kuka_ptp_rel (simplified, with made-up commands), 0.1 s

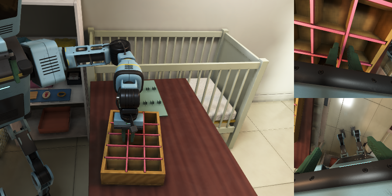R joints 152 5 -67 84 121 -115 93, 365 21 404, 0 0 -100, 0 -100 0, 110. L joints -44 114 71 103 -85 84 -4, 496 393 76, -1 1 -100, -64 -77 0, 22. Torso joints 354. Base. Camera 1026 -36 772, -58 57 -58, 66 75 7

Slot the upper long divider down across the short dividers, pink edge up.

L: PTP_REL {A1 1.98, A2 0.21, A3 0.36, A4 -0.38, A5 1.30, A6 1.97, A7 -0.22}
